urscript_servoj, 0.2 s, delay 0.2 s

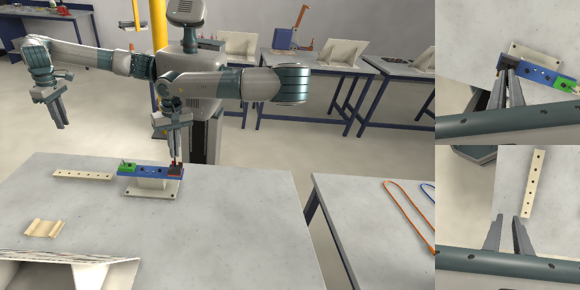R joints 115 71 -99 125 -75 97 -50, 451 -382 208, 0 0 -100, 97 26 0, 21. L joints 115 30 -102 128 109 -79 -44, 437 95 189, -1 0 -100, 68 -73 -1, 6. Torso joints 682. Base. Camera 1036 412 724, -78 -20 -59, -30 95 6
servoj([2.0098, 1.2360, -1.7248, 2.1805, -1.3060, 1.6998, -0.8805]) # right
rq_move(214) # right
servoj([2.0136, 0.5315, -1.7718, 2.2287, 1.8987, -1.3707, -0.7671]) # left
rq_move(243) # left
set_torso([0.682])
set_base([0.000, 0.000, 0.0000])

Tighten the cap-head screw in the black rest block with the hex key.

servoj([2.0080, 0.5296, -1.7637, 2.2372, 1.8834, -1.3737, -0.8158]) # left
rq_move(255) # left
set_base([0.000, 0.000, -0.0005])
